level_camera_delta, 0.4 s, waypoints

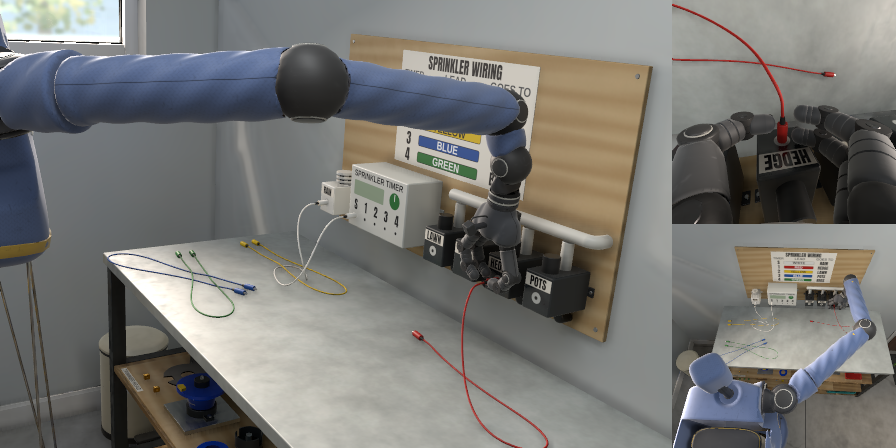R 334 513 1447, -3 97 22, -47 -21 86, 20, tips 0 -22 159, 15 20 160, -15 21 160. Base. Camera 1583, 2 27 96, 100 -6 0

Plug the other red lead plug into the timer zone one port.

R458466477500497500504t500498500i500502500m500502500 B500500500
